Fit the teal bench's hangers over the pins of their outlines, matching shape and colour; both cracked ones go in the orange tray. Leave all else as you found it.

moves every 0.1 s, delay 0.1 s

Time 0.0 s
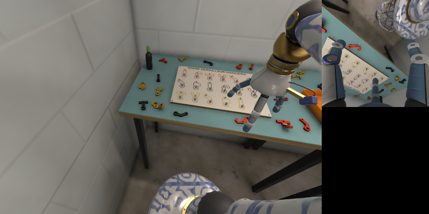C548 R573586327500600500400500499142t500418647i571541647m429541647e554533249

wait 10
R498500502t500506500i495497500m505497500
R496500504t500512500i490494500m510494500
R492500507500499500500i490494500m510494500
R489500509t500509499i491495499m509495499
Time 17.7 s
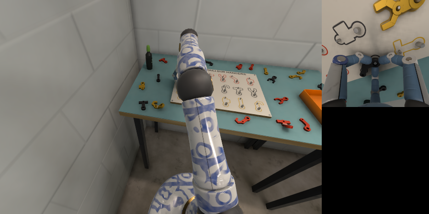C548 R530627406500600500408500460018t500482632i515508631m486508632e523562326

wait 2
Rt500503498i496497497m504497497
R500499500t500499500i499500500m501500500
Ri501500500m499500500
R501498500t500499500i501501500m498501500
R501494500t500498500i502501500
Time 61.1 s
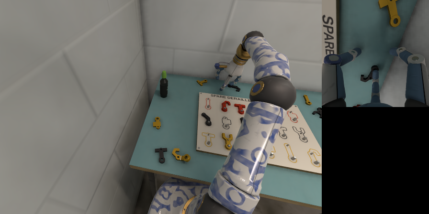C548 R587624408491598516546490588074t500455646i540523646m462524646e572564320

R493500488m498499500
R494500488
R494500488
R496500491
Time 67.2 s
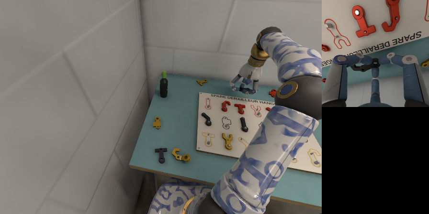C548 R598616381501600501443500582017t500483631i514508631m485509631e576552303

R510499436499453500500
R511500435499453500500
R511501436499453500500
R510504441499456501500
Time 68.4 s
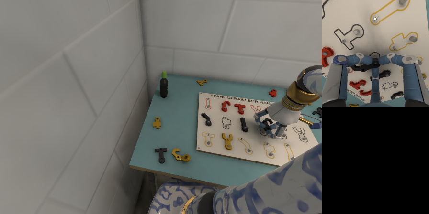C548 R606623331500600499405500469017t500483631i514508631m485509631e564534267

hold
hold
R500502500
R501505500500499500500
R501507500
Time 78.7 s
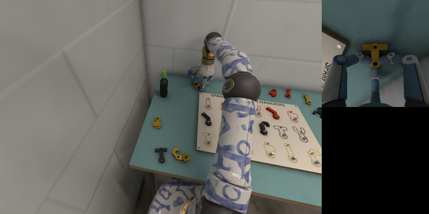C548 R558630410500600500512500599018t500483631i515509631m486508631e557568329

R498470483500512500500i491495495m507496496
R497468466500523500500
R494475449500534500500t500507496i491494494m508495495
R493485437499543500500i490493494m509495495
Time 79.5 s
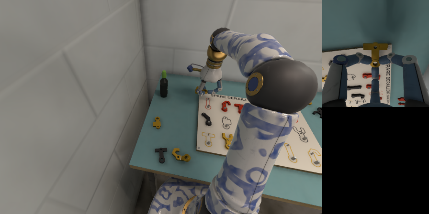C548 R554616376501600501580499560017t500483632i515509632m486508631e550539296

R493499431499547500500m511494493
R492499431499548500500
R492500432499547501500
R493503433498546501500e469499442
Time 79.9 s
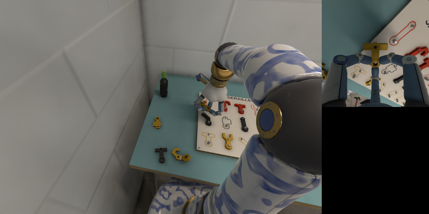C548 R551616348501600501600499497017t500483631i515509632m486508631e540531271

R493506437498543501500e467504448
R494510450498535500500
R496513469499522500500
R499512484499511500500
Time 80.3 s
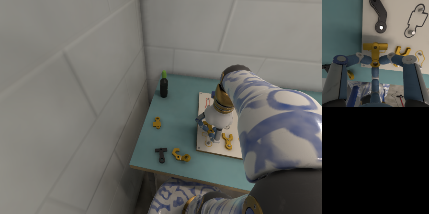C548 R548619323500600501581500441017t500483631i515509632m486508631e527532248

R499508494499504500500
R499504499
hold
hold
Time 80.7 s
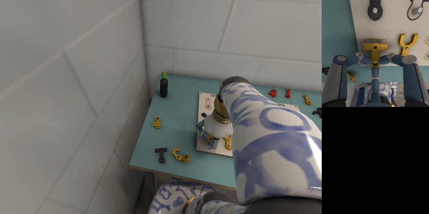C548 R547623319501600500574500433017t500483631i515509632m486508631e525533246

hold
R501502499
R501505499
R500508500
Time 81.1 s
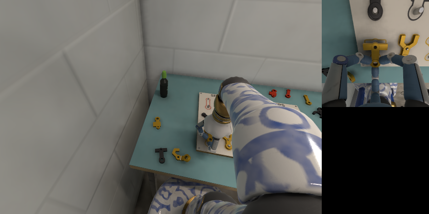C548 R547623319501600500575500433017t500483631i515509632m486508631e525533246

R500509500
R500509500
R500508500
R500505500
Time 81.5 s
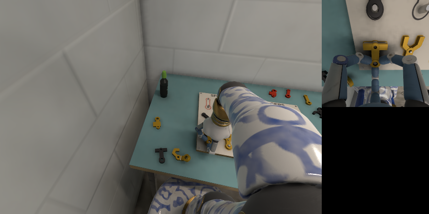C548 R547627319501600500575500433017t500483631i515509632m486508631e526533247

R500502500
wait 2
R500499500t500507496i491493493m508495495
Rt500502499i497497498m503498499
R500498500t500499500i501500500m499500500
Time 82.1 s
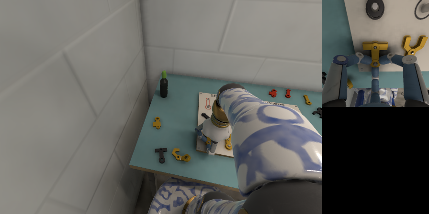C548 R547628319501600500575500433017t500483632i515509632m486508631e526532248

R500498500i501501500m499501500
R500494500t500498500i501501500m498501500
R500487500t500498500i502501500m498501500
R500475500t500496500i503502500m497502500
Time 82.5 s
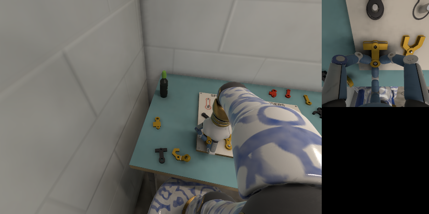C548 R547626319501600500575500433022t500481632i516510632m484509632e526533247

R500467500
R500470500t500498500
R500478500m498501500
R501488500m499501500
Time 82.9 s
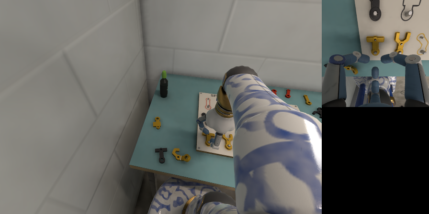C548 R547614319501600500575500433028t500477632i519511632m482510632e524534243

Rm499501501
Rm499501501
Rt500500501
Ri501500500
B499496500
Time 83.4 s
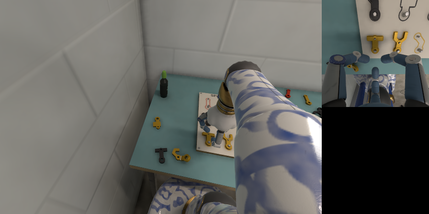C548 R547612319501600500574500433029t500477632i519511632m480511632e523534243

B498489500
R501500500 B496481500
B494474500
B493467499
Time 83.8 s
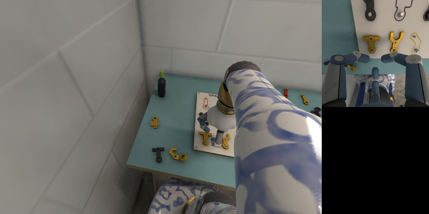C548 R547612319501600500575499433030t500477633i520511632m480511632e523534243

B492461499
B491456499
B490453500
B489450500
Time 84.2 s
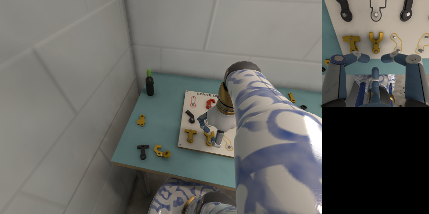C548 R547612319501600500575499433030t500477633i520511632m480511632e524534243

B488448500
B488447499
B489448499
B490450499
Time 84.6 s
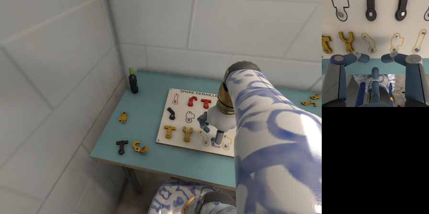C548 R547612319501600500575500433030t500477633i520511632m480511632e523534243

B490453499
B491458500
B492464500
B494471500
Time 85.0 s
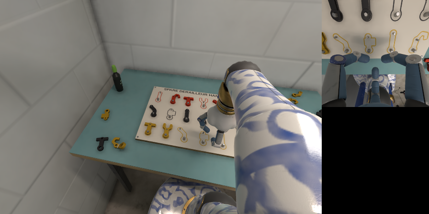C548 R547612319500600500575500433030t500477633i520511632m480511632e523534243

B495478499
B497485500
hold
hold
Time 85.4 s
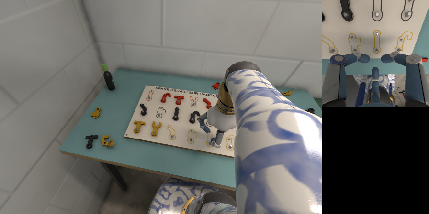C548 R547612319500600500574500433030t500477633i520511632m480511632e523534243

hold
hold
hold
R508500498500505500500t500496500i504502500m496502500
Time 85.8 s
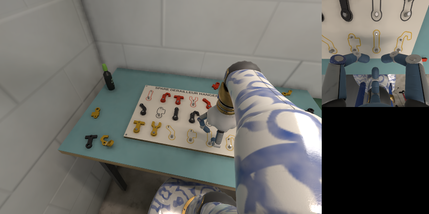C548 R547612319501600500575500433030t500477633i520511632m480511632e523534243

R519500496500512500500t500495500i504503500m495503500
R536500490500523500500
R550500484500532500500
R559501475500540500500
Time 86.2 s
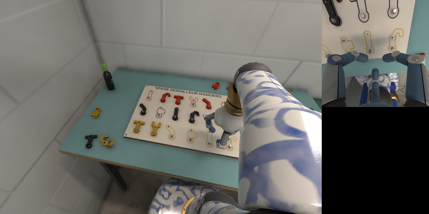C548 R555612317500600500562500422038t500473633i523514632m476514632e523534244

R560502468499543500500
R554508463499541499500
R545515463499536499500
R530519473499525499500
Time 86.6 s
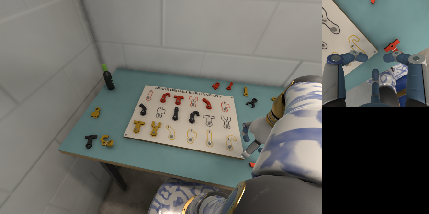C548 R578614305499600500509500400040t500472633i524514632m475514633e523533249

R516520485499514499500
R505514494
R501506498
R500501500
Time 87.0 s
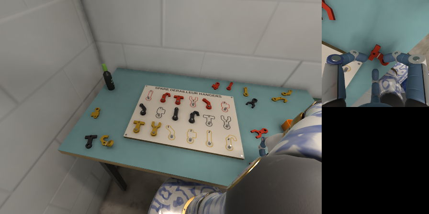C548 R586621297499600500484500401040t500472633i524514632m475514633e525532252

hold
hold
hold
R500507500
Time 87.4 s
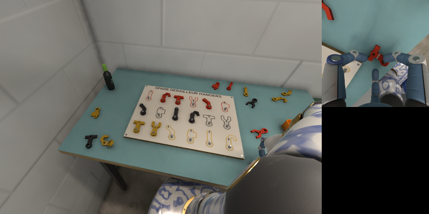C548 R587621297500600499485499401040t500472633i524514632m475514633e525532252

R500514500
R500519500
R500519500
R499516500
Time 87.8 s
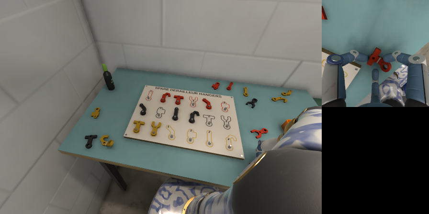C548 R587627297500600499485499401040t500472633i524514632m475514633e527532254

R500512500
R500506500
hold
hold
Rt500506500i496497500m504498500
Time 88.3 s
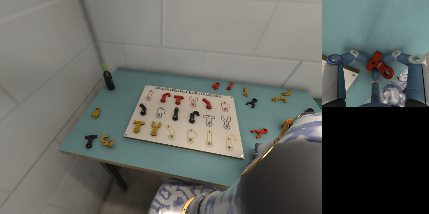C548 R587631297500600500485500401040t500472632i524514632m475514632e529531255

hold
hold
Rt500503500i496498500m504498500
Ri496498501m504498501
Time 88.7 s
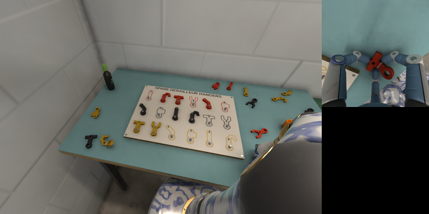C548 R587631297500600500485500401031t500478632i520512632m479512632e529531255

Rt500502501
Rt500503501i496498501m504498501
Rt500503500i496498500m504497500
Rt500498500i500499500m504497500
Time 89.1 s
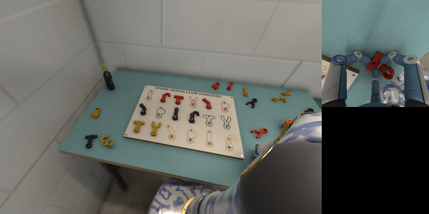C548 R587631297500600500485500401024t500480633i517510633m483511633e529531255

Ri501500500m504497500
Rt500501499i498499499m502499499
Rt500506498i494497497m505497497
Rt500509496i489494494m508495494
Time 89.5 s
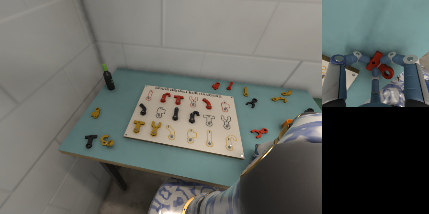C548 R586631297500600499485499401023t500479632i517509632m485509632e529531255

Rt500509496i489493493m509494494
R500497500i489493493m510494493
R500490500
R505480500
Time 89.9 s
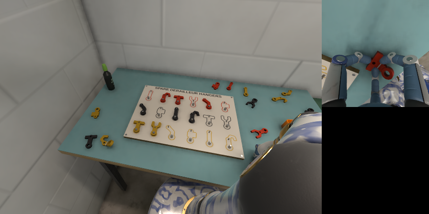C548 R586631297500600499485499401021t500481632i516509632m485509632e529531255

R513471500500499500500
R528470500
R545475500500499500500
R557484500500498500500
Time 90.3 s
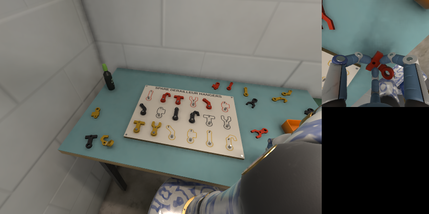C548 R595619297500600500486500401021t500481632i516509632m485508632e529531255

R564492499
R565498498500498499500
R565501499500498499500
R564504499500498499500
